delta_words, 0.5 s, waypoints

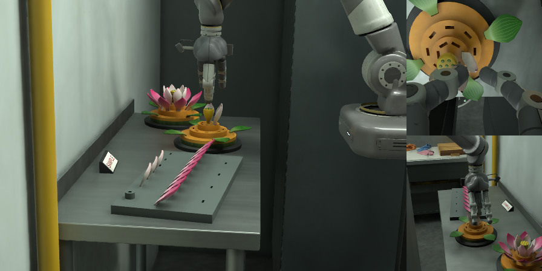R 27 381 1982, 0 100 4, 10 -4 99, 12, tips 0 -19 176, 30 114 166, 0 16 178, -30 114 165. Base. Camera 527, 1 25 97, 100 -2 0

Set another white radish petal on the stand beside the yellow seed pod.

R left 37 up 16 near 111 cw 27 tipright 2 open 1t500500500i500508493m500501500r500510492 B500500500
